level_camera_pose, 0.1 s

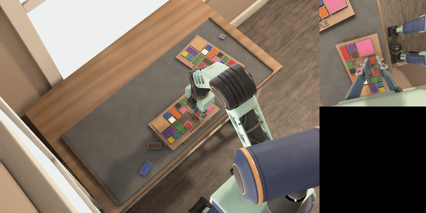R 57 1496 677, 0 100 0, 66 0 -75, 23. Base. Camera 1547, -6 90 43, 100 7 0
R514874419500600500566500425023 B500500500

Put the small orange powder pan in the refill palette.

R514876419500600500566500425018
